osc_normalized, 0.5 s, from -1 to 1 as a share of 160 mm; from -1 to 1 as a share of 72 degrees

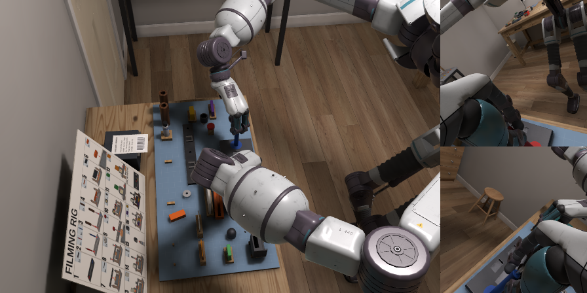R 647 -112 113, -2 9 -100, -27 96 9, 2, tips 21 46 153, 34 76 155, 8 62 153. L 652 106 115, -6 -7 -100, 71 70 -9, 1, tips 30 -49 152, 34 -67 153, 8 -74 154. Base. Camera 828 760 1167, -9 -60 -79, -99 13 1

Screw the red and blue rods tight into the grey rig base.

[0.000, 0.000, 0.000, 0.000, 0.000, 0.000, 0.52, -0.002, -0.074, 0.001, -0.003, 0.064, 0.001, 0.003, 0.135, 0.004, 0.000, 0.000, 0.000, 0.000, 0.000, 0.000, 0.53, -0.043, 0.110, 0.003, 0.002, -0.084, 0.011, 0.003, -0.064, 0.008, 0.000, 0.000, 0.000]
